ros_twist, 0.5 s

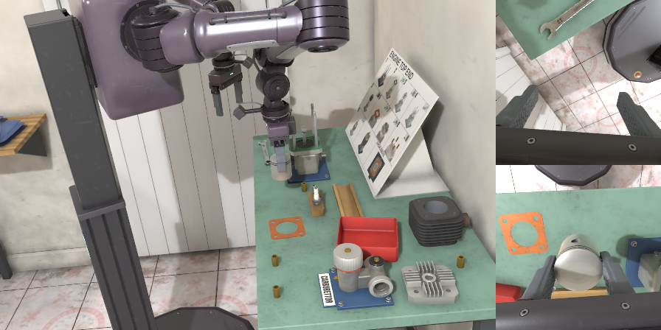R 333 -139 127, 0 0 -100, 36 93 0, 51. L 356 247 150, 0 0 -100, -85 -53 0, 95. Base. Camera -161 -1216 755, 31 83 -47, 91 -41 -11

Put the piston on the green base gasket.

right_twist: {linear: {x: 0.114, y: 0.104, z: 0.200}, angular: {x: 0.00, y: 0.01, z: -0.05}}
right_gripper: {position: 0.041}
left_twist: {linear: {x: 0.000, y: 0.000, z: 0.000}, angular: {x: 0.00, y: 0.00, z: 0.00}}
left_gripper: {position: 0.095}
cmd_vel: {linear: {x: 0.000, y: 0.000}, angular: {z: 0.000}}
